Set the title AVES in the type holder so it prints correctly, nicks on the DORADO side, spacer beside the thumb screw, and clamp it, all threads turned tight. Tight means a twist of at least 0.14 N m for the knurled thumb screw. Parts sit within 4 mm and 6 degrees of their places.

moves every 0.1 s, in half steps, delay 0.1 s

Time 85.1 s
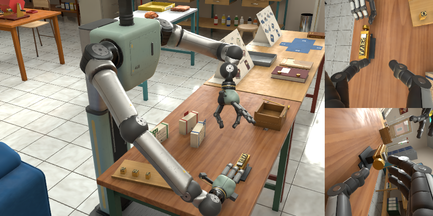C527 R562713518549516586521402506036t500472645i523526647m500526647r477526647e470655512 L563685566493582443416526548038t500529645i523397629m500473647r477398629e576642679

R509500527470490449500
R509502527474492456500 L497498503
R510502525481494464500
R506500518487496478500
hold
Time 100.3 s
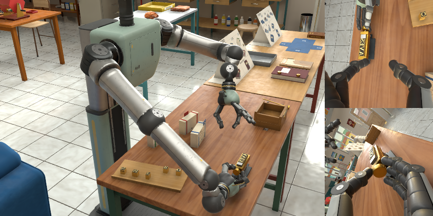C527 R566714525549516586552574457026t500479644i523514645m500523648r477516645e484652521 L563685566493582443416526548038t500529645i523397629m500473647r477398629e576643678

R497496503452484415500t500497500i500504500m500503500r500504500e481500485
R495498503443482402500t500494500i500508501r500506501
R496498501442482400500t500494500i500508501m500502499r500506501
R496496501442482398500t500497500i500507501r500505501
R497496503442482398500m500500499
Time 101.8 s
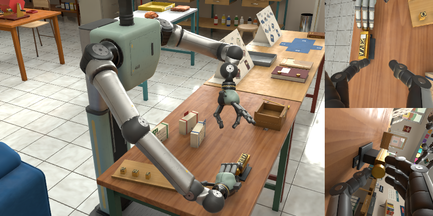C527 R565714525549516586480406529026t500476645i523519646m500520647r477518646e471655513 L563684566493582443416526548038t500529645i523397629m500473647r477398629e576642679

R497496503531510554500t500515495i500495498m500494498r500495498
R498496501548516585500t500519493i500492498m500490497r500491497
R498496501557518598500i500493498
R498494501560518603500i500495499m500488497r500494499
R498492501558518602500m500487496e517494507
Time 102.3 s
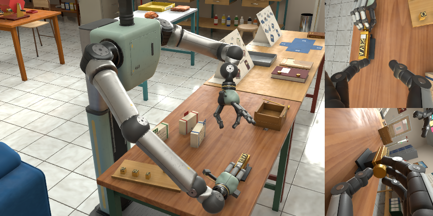C527 R565714525549515586552416485023t500481644i523512644m500521647r477510644e472653512 L563684566493582443416526548038t500529645i523397629m500473647r477398629e576642679

R499492502556518600500t500513495r500499500e518494509
R499494502556518600500t500511496i500500501m500487496r500501500e530496518
R499494502558520602500t500510497i500502501m500488497r500502501
R499496502558520602500t500508498r500502501
R499496502556518600500t500507498m500489496r500502501
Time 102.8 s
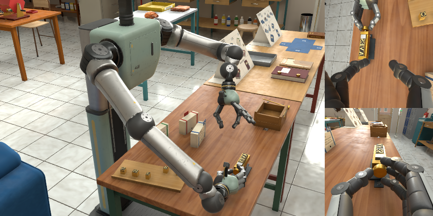C527 R565714525549515586585510449022t500481644i523512645m500522648r477510644e478652516 L563684566493582443416526548038t500529645i523397629m500473647r477398629e576642679

R499496502556518600500t500506498i500502500m500489496
R499498504555518595500t500504499m500492497
R499498504538512568500t500501500i500500501m500497499
R499498504519506536500t500499500i500499500m500501500r500499500
R497498503503502505500i500499500r500501500e497500497
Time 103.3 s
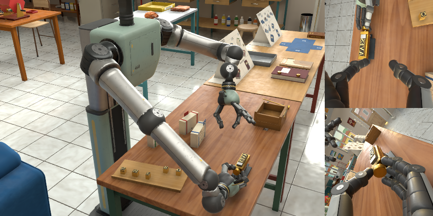C527 R566713525549515586547579459024t500480644i523514645m500522648r477511645e485653522 L563684566493582443416526548038t500529645i523397629m500473647r477398629e576642678

R497498505488498482500t500499500i500501500m500501500
R495498503467490446500i500502500m500501500r500502500
R497498503450484414500t500497500i500504500m500503500r500503500
R495498503443482402500t500494500i500508500m500504499r500508500
R495496503440480397500t500493500i500508501m500502499r500510501
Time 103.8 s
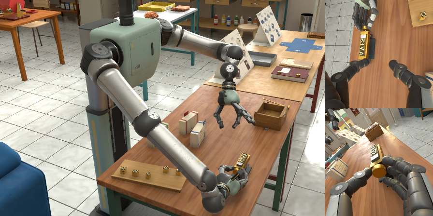C527 R566714525549516586582527449030t500477644i523517645m500525647r477515645e479652516 L563685566493582443416526548038t500529645i523397629m500473647r477398629e576642679

R495496503440482397500t500495500i500507501r500509501
R497498503442482398500t500499501r500506502
R498498501442482400500i500503501r500504501
R497498503440482399500
R497498503440482397500m500499500
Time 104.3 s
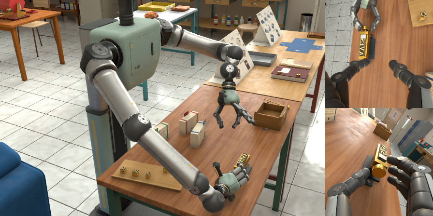C527 R566714525549516586563426478035t500473645i523524646m500526647r477524646e471652511 L563684566493582443416526548038t500529645i523397629m500473647r477398629e576642679

R498496501442480398500t500502500i500499500m500498500r500498500
R499496504444480400500t500505500i500495500m500495500r500495500
R499498504445482405500t500505500m500495500
R497498503462488432500t500505500i500495500m500495500r500495500
R498496501480494466500t500501500i500501500m500499500r500501500e512516518
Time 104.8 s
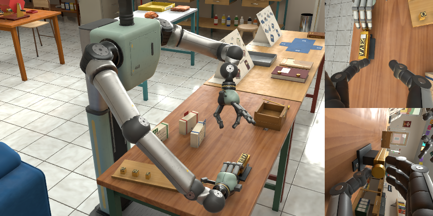C527 R565714525549516586484405527026t500477645i523520646m500521647r477520646e472656514 L563684566493582443416526548038t500529645i523397629m500473647r477398629e576642679

R497496503497500495500t500507497i500498499m500497499r500498499
R497496503512504518500t500514495i500495498m500493498r500495498
R498494501531510554500t500518493i500492498m500491497r500492498
R498494501550516586500i500493498r500493498
R498494501556520600500t500517494i500494499m500489497r500495499
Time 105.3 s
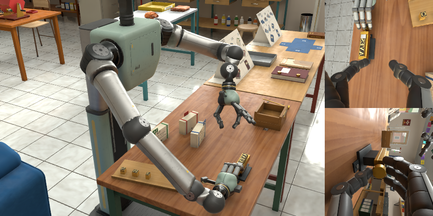C527 R566714525549515586517402508023t500480644i523514645m500521647r477514644e471655513 L563685566493582443416526548038t500529645i523397629m500473647r477398629e576642679

R498494501558520600500t500515494i500497499
R498492501558518600500t500513495i500499500m500489497r500499500
R498492501558518602500t500511496i500501501m500489497r500501501
R499494502558518602500t500509497i500502501m500490497r500502501e524494512
R499494502556518600500t500508498i500502501r500502501
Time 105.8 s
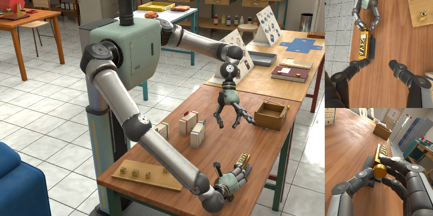C527 R565714525549515586584467458023t500481644i523512645m500522647r477512645e473652513 L563684566493582443416526548038t500529645i523397629m500473647r477398629e576642679

R499496502556518600500t500507498i500502500m500491497r500502500
R499496502558520602500t500506498i500502500
R499496502558520602500t500505498r500502500
R499498502553518595500
R499498504532510558500t500506498
